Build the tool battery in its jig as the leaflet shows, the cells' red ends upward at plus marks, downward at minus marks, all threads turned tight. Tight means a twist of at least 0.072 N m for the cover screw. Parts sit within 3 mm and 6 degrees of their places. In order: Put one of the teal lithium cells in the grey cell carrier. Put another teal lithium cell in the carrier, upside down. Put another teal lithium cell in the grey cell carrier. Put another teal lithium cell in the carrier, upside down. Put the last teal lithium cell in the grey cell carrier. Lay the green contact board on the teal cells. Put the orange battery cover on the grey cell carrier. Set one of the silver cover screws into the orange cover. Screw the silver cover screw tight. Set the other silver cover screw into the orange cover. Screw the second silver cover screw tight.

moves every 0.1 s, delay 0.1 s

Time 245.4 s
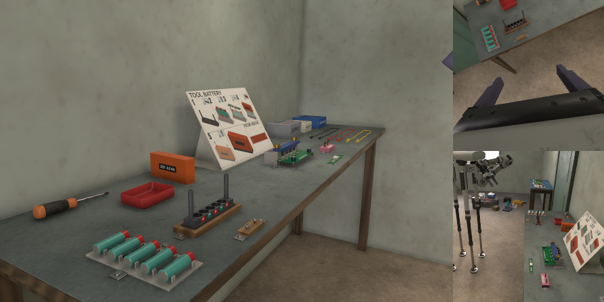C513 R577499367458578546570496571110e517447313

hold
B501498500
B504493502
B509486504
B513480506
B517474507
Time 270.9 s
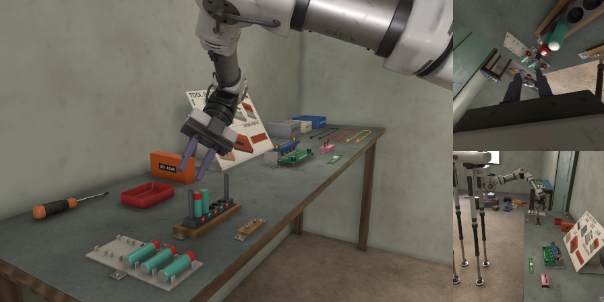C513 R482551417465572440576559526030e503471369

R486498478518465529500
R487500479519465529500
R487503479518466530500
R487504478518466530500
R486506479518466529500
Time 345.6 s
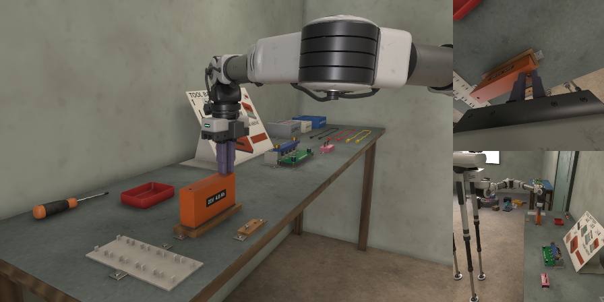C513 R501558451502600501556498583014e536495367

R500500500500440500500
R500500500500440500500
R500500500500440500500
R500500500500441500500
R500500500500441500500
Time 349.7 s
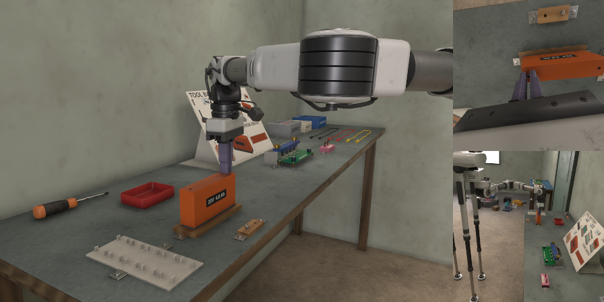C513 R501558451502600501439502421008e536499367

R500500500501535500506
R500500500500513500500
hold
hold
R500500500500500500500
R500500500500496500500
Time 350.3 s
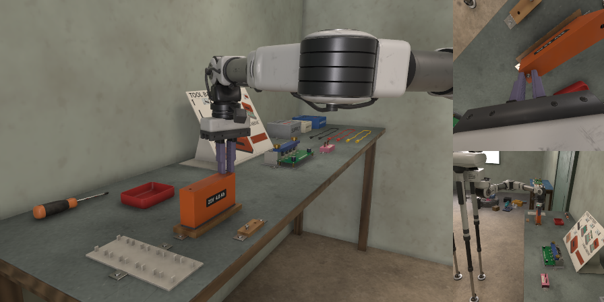C513 R501558451502600501417503444014e536499367

R500500500500476500500e500502500
R500500500500454500500
R500500500500443500500
R500499500500440500500
R500500500500440500500
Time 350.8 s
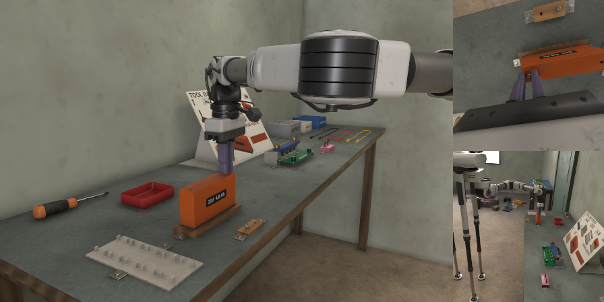C513 R501558451502600501470502405014e536499367

R500500500500440500500
R500500500500440500500e500500500
R501500500500440500500
R500500500500441500500
R500500500500441500500
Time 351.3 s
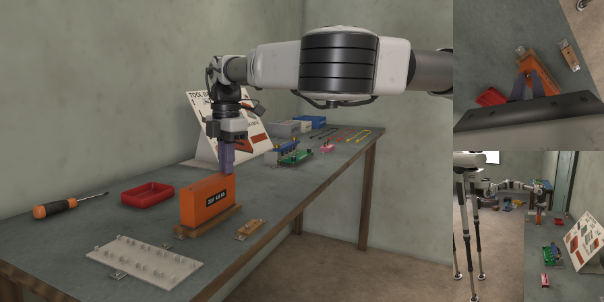C513 R502558451502600501571499430014e536498367

R500500500501440500500
R500500500501440500500
R500500500500440500500
R500500500500440500500
R500500500500441500500
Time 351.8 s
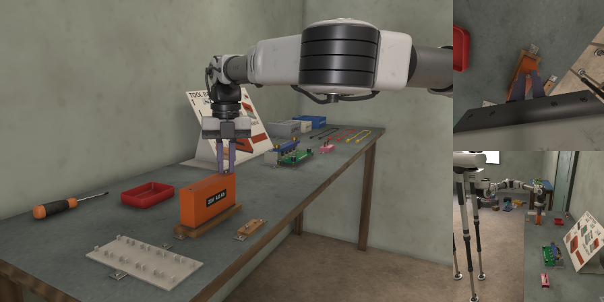C513 R502558451502600501595498531014e536496367

R500500500500441500500
R500500500500440500500e500500500
R500500500501440500500
R500500500501440500500
R500500500500440500500
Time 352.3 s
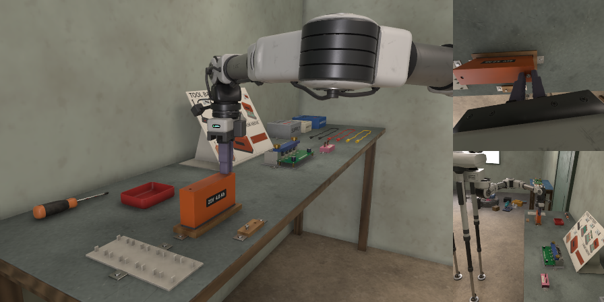C513 R501558451502600502516498599014e536494367

R500500500500440499500
R499500500500441499500
R499500500500441500500
R500500500500440500500
R501500500500440500500
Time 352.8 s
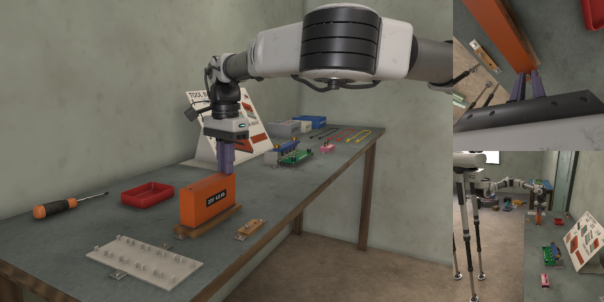C513 R501558451502600502420501560014e537491367

R500500500500444500486
R500499500500465500500
R500500500500487500500
hold
hold
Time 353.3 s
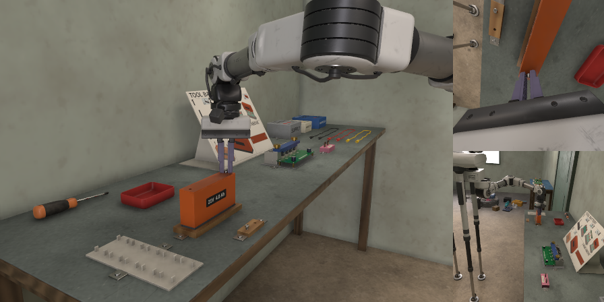C513 R501558451502600502400502500007e537489367

hold
R500501500500524500500
R500501500500548500500e499509499
R500501500500559500500
R500501500500560500500
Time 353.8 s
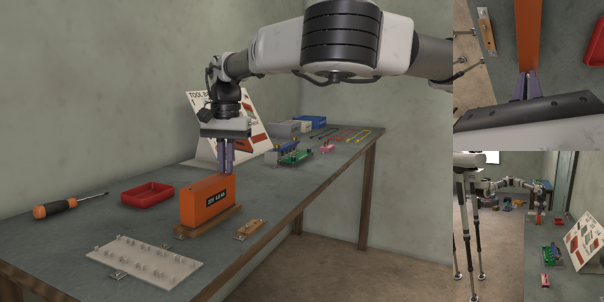C513 R501558451502600502415501552007e537491367

R500501500500560500500
R500501500500560500500
R500501500500560500500
R500501500500560500500e500508498
R500501500500559500500
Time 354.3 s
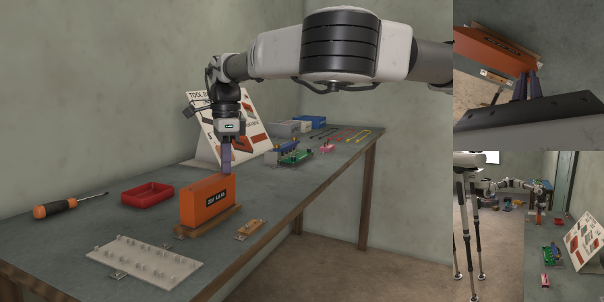C513 R501558451503600501508498600007e536494367

R500501500500559500500
R500501500500560500500
R500501500500560500500
R501501500500560500500
R501501500500560500500e500506499
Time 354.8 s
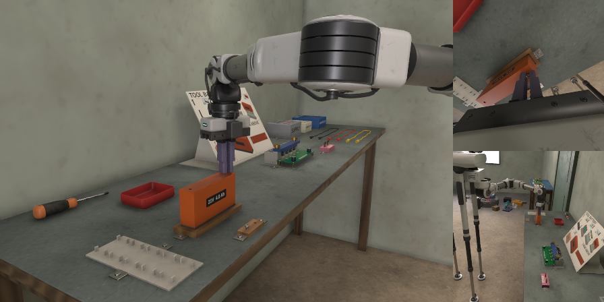C513 R501558451502600501592498539007e536496367

R500501500500560500500
R500501500500560499500
R500501500500560500500
R501501500500559500500
R501501500500559500500
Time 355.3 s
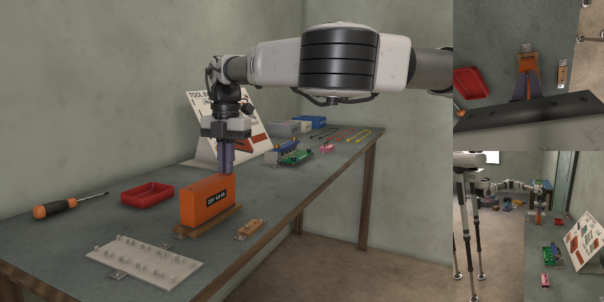C513 R501558450502600501577499436007e536497367

R500501500500560500500e500507499
R500501500500560500500
R500501500500560500500
R500501500500560500500
R500500500500560500500
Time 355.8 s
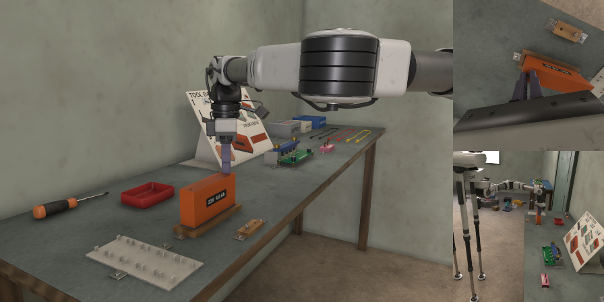C513 R501558450502600502478502402007e536499366

R500500500500559500500
R500500500500555500510e500504500
R500500500500536500507
hold
hold
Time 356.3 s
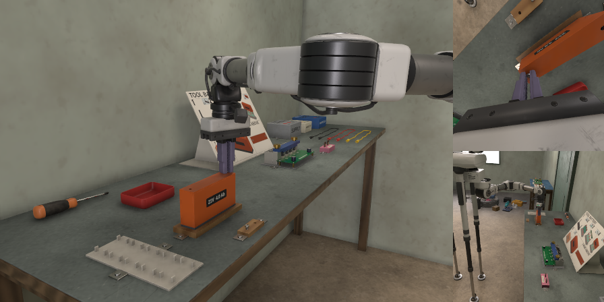C513 R501558450502600502417503444014e536500367

R500501500
R500501500500500500500
R500500500500496500500
R500500500500476500500
R500500500500454500500
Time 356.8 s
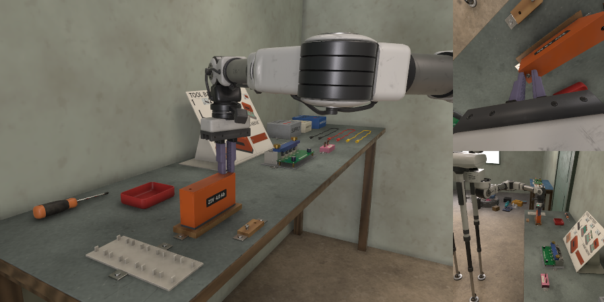C513 R501558450502600502426503433014e536500367

R500500500500443500500
R500499500500440500500
R500500500500440500500
R500500500500440500500e499501502
R500500500500440499500
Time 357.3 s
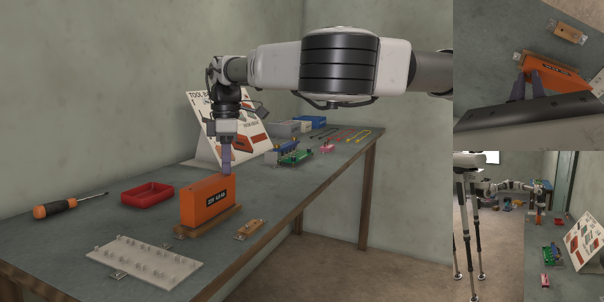C513 R501558450502600501524501403014e536499367

R500500500500440499500
R500500500500441500500
R500500500500441500500
R500500500500440500500
R500500500500440500500
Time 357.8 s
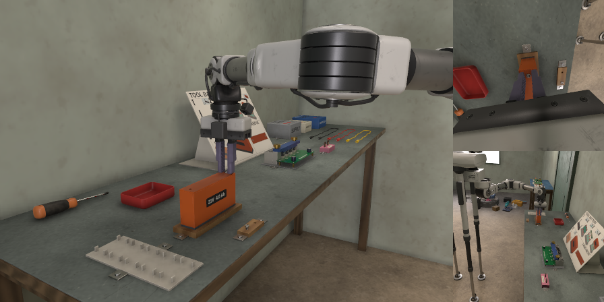C513 R501558451503600501597498477014e536497367

R500500500500440500500
R500500500500440500500
R500500500500440500500
R500500500500441500500
R500500500500441500500
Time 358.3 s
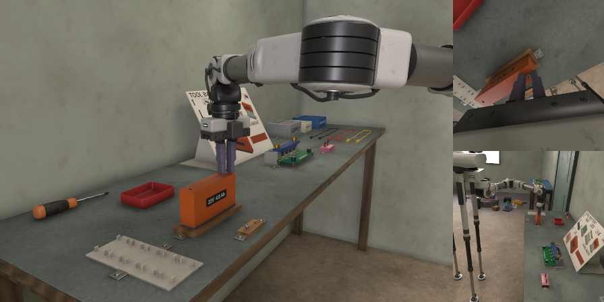C513 R501558451502600501565497576014e536495367

R500500500500440500500e500499500
R500500500500440500500
R500500500500440500500
R500500500500440499500
R500500500500440499500
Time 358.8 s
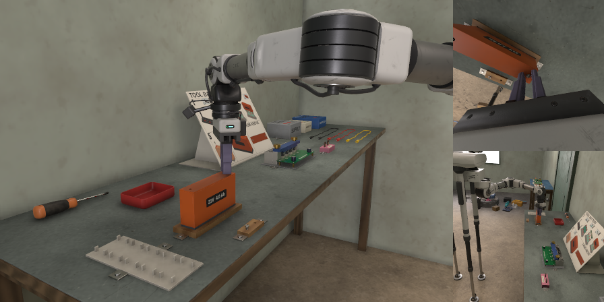C513 R502558451503600502462500593014e536493367

R499500500500441500500
R500500500500441500500
R500500500500440500500
R500500500500444500486
R500499500500465500500
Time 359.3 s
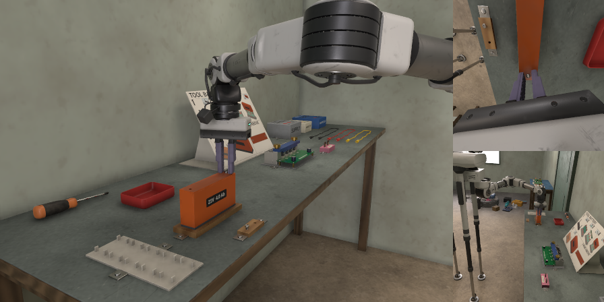C513 R501558451502600502401502511014e537490367

R500499500500487500500
R500500500
hold
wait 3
R500501500500524500500
R500501500499548500500e499510499
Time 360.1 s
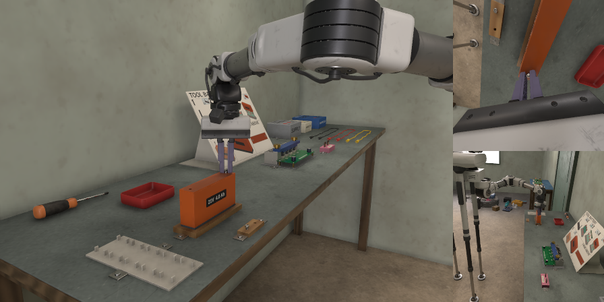C513 R501558451502600502400502503008e537489367

R500501500499559500500
R500501500500560500500
R500501500500560500500
R500501500500559500500
R500501500500559500500
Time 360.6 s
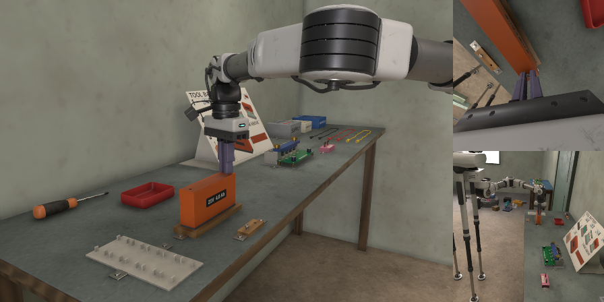C513 R501558451502600501455500589008e536493367

R500501500500560500500
R500501500500560500500
R500501500500560500500e499507501
R500501500500560500500
R501501500500559500500
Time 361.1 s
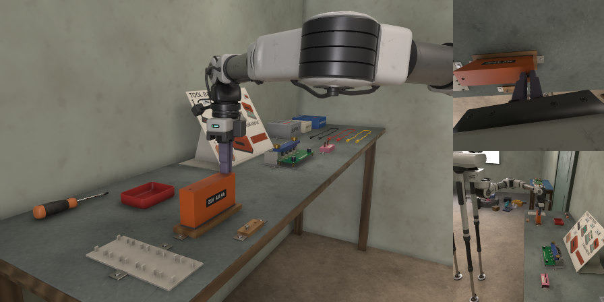C513 R501558451502600501559498581008e536495367

R501501500500559500500
R500501500500560499500
R500501501500560499500e499508501
R500501500500560500500
R500501500500560500500
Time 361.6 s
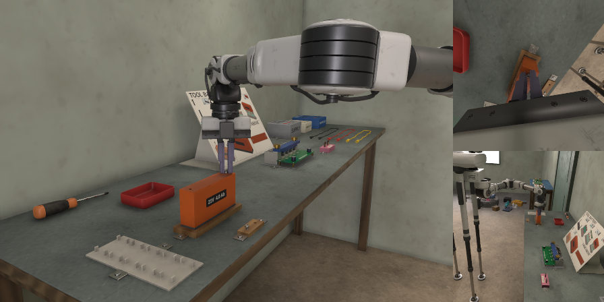C513 R501558450502600501599498485008e536498367

R500501500500559500500
R500501500500559500500
R500501500500560500500
R500501500500560500500
R500501500500560500500e500505500
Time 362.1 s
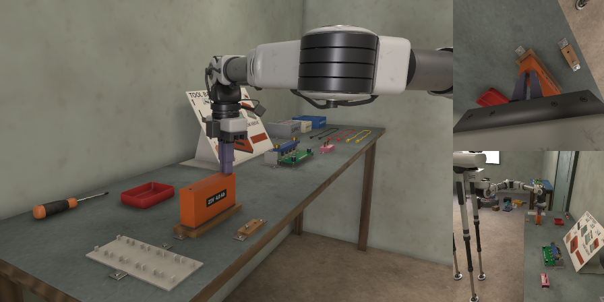C513 R501558450502600501533500405008e536498367

R500501500500560500500
R500501500500559500500
R500501500500559500500
R500501500500556500510
R500501500500536500506
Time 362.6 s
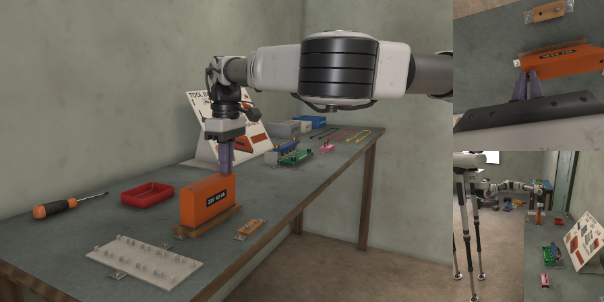C513 R501558450502600501432502427008e536500367

hold
R500500500500502500500
hold
hold
R500500500500496500500
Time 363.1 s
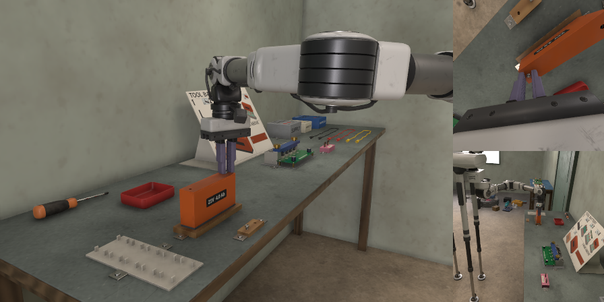C513 R501558450502600501417502444014e536500367

R500500500500475500500
R500500500500453500500
R500500500500443500500e500500500
R500500500500441500500
R500500500500440500500
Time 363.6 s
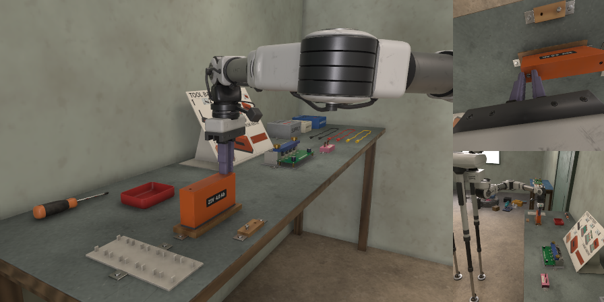C513 R501558450502600501470502405014e536499367

R500500500500440500500
R500500500500440500500
R500500500500440500500e500502499
R500500500500440500500
R501501500500441500500
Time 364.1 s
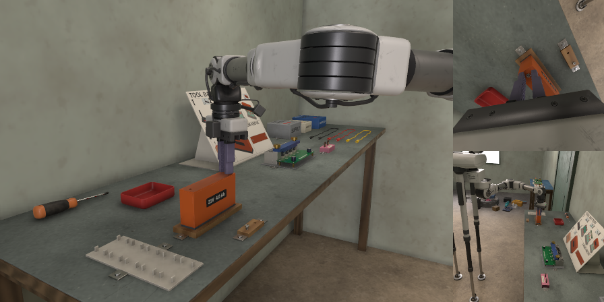C513 R501558451502600501572499430014e536499367

R500501500500441500500
R500500500500440500500
R500500500500440500500
R500500500500440500500
R500499500500440500500
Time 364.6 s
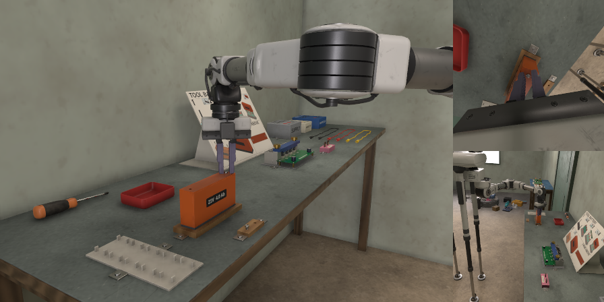C513 R502558451503600501595497531014e536497367

R500499500500440500500
R500500500500441500500
R500500500500441500500
R500500500500440500500
R499500500500440500500
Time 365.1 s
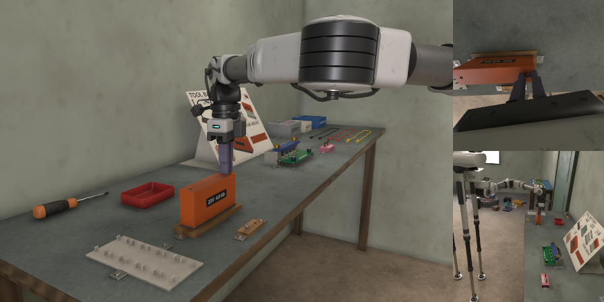C513 R502558451503600502516498599014e536495367

R500501500500440500500
R500501500499440500500
R500501500499441500500
R500500500500441500500
R500500500500440500500
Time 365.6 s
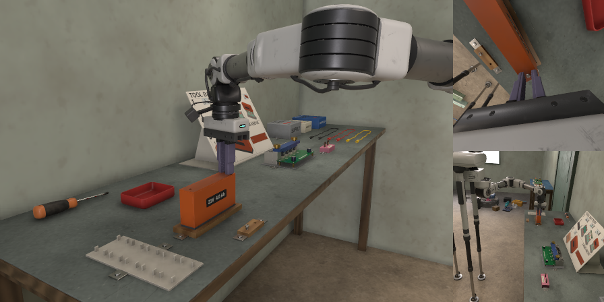C513 R501558451502600501420501560014e536491367

R500501500500444500486
R500501500500465500500
R500501500500487500500
hold
hold
